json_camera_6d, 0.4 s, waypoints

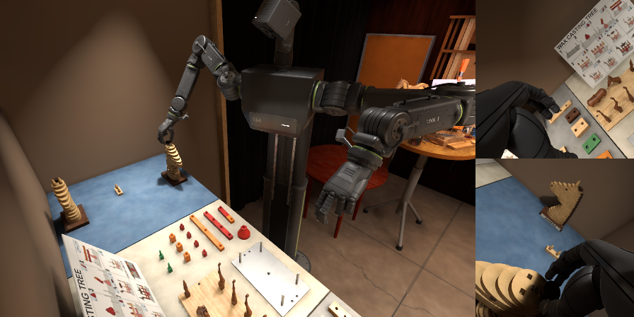R -361 -86 1265, 2 86 51, -82 30 -48, 22, tips 9 22 104, 20 57 105, 5 57 104, -8 34 48, -18 34 44. L 203 114 529, 2 86 51, 80 -32 51, 53, tips 12 -7 105, 20 -72 105, 5 -72 105, -8 -33 55, -18 -33 50. Base. Camera 789, -2 -86 -51
{"right": {"position": [-0.361, -0.086, 1.265], "rotation": [0.565, 0.407, -0.718, -0.825, 0.301, -0.478], "gripper": 0.022, "thumb": [0.009, 0.022, 0.104], "index": [0.020, 0.057, 0.105], "middle": [0.005, 0.057, 0.104], "ring": [-0.008, 0.034, 0.048], "little": [-0.018, 0.034, 0.044]}, "left": {"position": [0.203, 0.114, 0.529], "rotation": [-0.605, -0.393, 0.693, 0.796, -0.321, 0.513], "gripper": 0.053, "thumb": [0.012, -0.007, 0.105], "index": [0.020, -0.072, 0.105], "middle": [0.005, -0.072, 0.105], "ring": [-0.008, -0.033, 0.055], "little": [-0.018, -0.033, 0.050]}, "base": [0.000, 0.000, 0.000]}

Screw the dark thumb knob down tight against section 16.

{"right": {"position": [-0.360, -0.088, 1.270], "rotation": [0.999, -0.035, 0.025, 0.039, 0.510, -0.859], "gripper": 0.025, "thumb": [0.012, 0.020, 0.104], "index": [0.020, 0.059, 0.105], "middle": [0.005, 0.057, 0.104], "ring": [-0.008, 0.034, 0.050], "little": [-0.018, 0.034, 0.045]}, "left": {"position": [0.205, 0.111, 0.530], "rotation": [-0.605, -0.393, 0.692, 0.796, -0.318, 0.515], "gripper": 0.053, "thumb": [0.012, -0.006, 0.105], "index": [0.020, -0.072, 0.105], "middle": [0.005, -0.072, 0.105], "ring": [-0.008, -0.034, 0.056], "little": [-0.018, -0.033, 0.049]}, "base": [0.000, 0.000, 0.000]}
